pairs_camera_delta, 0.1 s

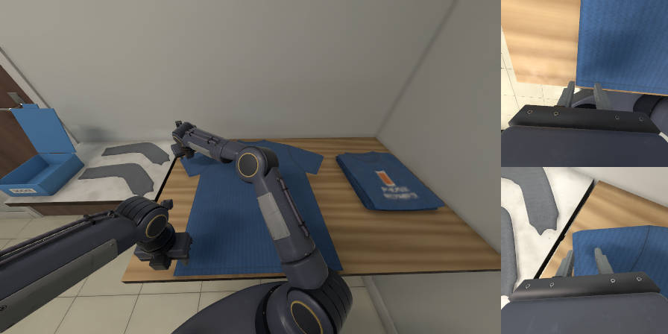R -305 -57 798, -33 26 91, 83 -38 41, 39. L -203 260 462, 0 74 67, 100 -3 4, 37. Base. Head -22 42. Camera 560, 0 -74 -68

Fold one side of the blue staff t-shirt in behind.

R: position x=-16 y=+6 z=+15 rotation rx=+1.2 ry=-0.8 rz=+0.4 | L: position x=+0 y=+10 z=+6 rotation rx=+0.2 ry=+0.4 rz=+0.3
